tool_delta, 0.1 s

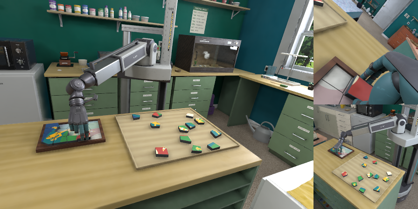R -286 458 667, 6 99 -9, 42 -11 -90, 36, tips 15 17 122, 24 69 123, 6 69 122, -8 29 64, -17 31 56. Base. Camera 490, 4 38 92, 100 -9 0

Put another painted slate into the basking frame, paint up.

R500500501500500500501t500500500i500500500m500501500r499500499l499500501 B500500500
